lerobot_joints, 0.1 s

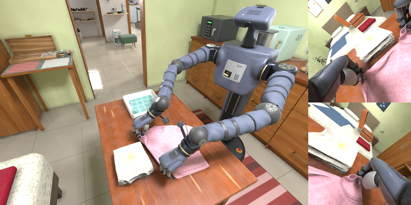R joints 86 4 -105 44 53 -57 75, 777 -75 47, 14 -4 -99, 95 -28 15, 0, tips 15 40 125, 22 51 126, 4 47 126, -12 47 122, -28 49 109. L joints 81 18 -85 41 76 -45 10, 784 156 50, 5 -2 -100, -96 28 -5, 0, tips 17 -40 125, 22 -54 127, 5 -47 126, -13 -47 122, -28 -49 109. Torso joints 574. Base. Camera 1035 407 679, -47 -65 -60, -81 59 0
{"right_j1.pos": 86.0, "right_j2.pos": 4.0, "right_j3.pos": -104.7, "right_j4.pos": 43.7, "right_j5.pos": 53.2, "right_j6.pos": -56.5, "right_j7.pos": 75.0, "right_grip.pos": 0, "right_thumb_x.pos": 15.3, "right_thumb_y.pos": 39.6, "right_thumb_z.pos": 124.7, "right_index_x.pos": 21.9, "right_index_y.pos": 50.5, "right_index_z.pos": 125.8, "right_middle_x.pos": 4.1, "right_middle_y.pos": 47.2, "right_middle_z.pos": 125.8, "right_ring_x.pos": -12.2, "right_ring_y.pos": 47.3, "right_ring_z.pos": 121.9, "right_little_x.pos": -27.9, "right_little_y.pos": 48.7, "right_little_z.pos": 108.7, "left_j1.pos": 80.7, "left_j2.pos": 17.6, "left_j3.pos": -84.9, "left_j4.pos": 40.7, "left_j5.pos": 76.3, "left_j6.pos": -45.0, "left_j7.pos": 9.6, "left_grip.pos": 0, "left_thumb_x.pos": 17.2, "left_thumb_y.pos": -39.9, "left_thumb_z.pos": 125.3, "left_index_x.pos": 22.3, "left_index_y.pos": -53.8, "left_index_z.pos": 126.6, "left_middle_x.pos": 4.6, "left_middle_y.pos": -47.3, "left_middle_z.pos": 125.9, "left_ring_x.pos": -12.9, "left_ring_y.pos": -46.7, "left_ring_z.pos": 121.5, "left_little_x.pos": -27.9, "left_little_y.pos": -49.2, "left_little_z.pos": 109.2, "t1.pos": 574.1, "forward.pos": 0.0, "left.pos": 0.0, "turn_left.pos": 0.0}

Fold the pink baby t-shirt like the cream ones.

{"right_j1.pos": 87.8, "right_j2.pos": 5.0, "right_j3.pos": -104.5, "right_j4.pos": 48.0, "right_j5.pos": 52.1, "right_j6.pos": -60.6, "right_j7.pos": 78.9, "right_grip.pos": 1, "right_thumb_x.pos": 19.5, "right_thumb_y.pos": 76.3, "right_thumb_z.pos": 104.3, "right_index_x.pos": 18.7, "right_index_y.pos": 27.9, "right_index_z.pos": 114.1, "right_middle_x.pos": 4.6, "right_middle_y.pos": 37.1, "right_middle_z.pos": 119.8, "right_ring_x.pos": -12.2, "right_ring_y.pos": 47.3, "right_ring_z.pos": 121.9, "right_little_x.pos": -27.7, "right_little_y.pos": 48.6, "right_little_z.pos": 108.7, "left_j1.pos": 80.3, "left_j2.pos": 17.8, "left_j3.pos": -83.7, "left_j4.pos": 40.0, "left_j5.pos": 78.2, "left_j6.pos": -44.9, "left_j7.pos": 5.1, "left_grip.pos": 0, "left_thumb_x.pos": 20.1, "left_thumb_y.pos": -78.8, "left_thumb_z.pos": 104.3, "left_index_x.pos": 18.6, "left_index_y.pos": -30.2, "left_index_z.pos": 115.7, "left_middle_x.pos": 4.8, "left_middle_y.pos": -36.7, "left_middle_z.pos": 119.7, "left_ring_x.pos": -12.9, "left_ring_y.pos": -47.4, "left_ring_z.pos": 121.5, "left_little_x.pos": -27.9, "left_little_y.pos": -50.0, "left_little_z.pos": 109.2, "t1.pos": 574.1, "forward.pos": -0.1, "left.pos": 0.0, "turn_left.pos": 0.0}
